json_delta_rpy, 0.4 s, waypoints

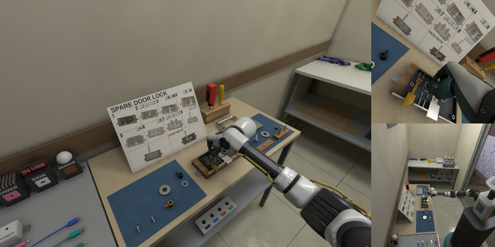R 509 -556 859, 1 3 -100, 97 -24 0, 0, tips 15 38 124, 16 56 126, 6 44 67, -10 41 59, -21 40 54. Base. Camera 234 -66 1452, 52 -59 -61, -76 -65 -3

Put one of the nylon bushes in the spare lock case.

{"arm": {"position": {"x": -0.6, "y": -0.8, "z": -6.6}, "rotation": {"roll": 0.1, "pitch": 0.0, "yaw": -0.5}, "thumb": {"thumb_x": 1.0, "thumb_y": 5.5, "thumb_z": -1.6}, "index": {"index_x": 0.9, "index_y": -6.0, "index_z": -1.8}, "middle": {"middle_x": 0.0, "middle_y": 0.0, "middle_z": 0.1}, "ring": {"ring_x": 0.0, "ring_y": 0.0, "ring_z": -1.0}, "little": {"little_x": -0.4, "little_y": -0.1, "little_z": -0.7}}, "base": {"forward": 0.1, "left": 0.0, "turn_left": 0.0}}
